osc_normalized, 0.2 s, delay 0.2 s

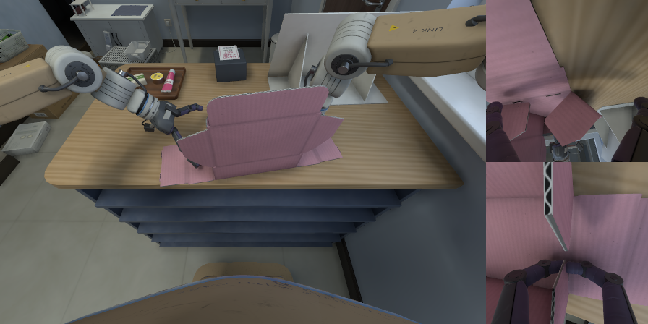R 455 -132 862, -3 19 -98, 17 -97 -19, 0, tips 0 -9 128, 0 4 127. L 493 122 887, 11 -67 -74, 99 5 11, 126, tips 0 102 126, 0 -102 129. Base. Head 0 54. Camera 97 1 1310, 58 0 -82, 0 -100 0

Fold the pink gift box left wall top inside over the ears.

[0.000, 0.002, 0.000, 0.000, 0.000, 0.000, 1.00, 0.000, 0.000, 0.000, 0.000, 0.000, 0.000, -0.131, -0.009, 0.011, 0.015, 0.152, 0.066, -1.00, 0.000, 0.000, 0.000, 0.000, 0.000, 0.000, 0.000, 0.000, 0.000, 0.000, 0.000]
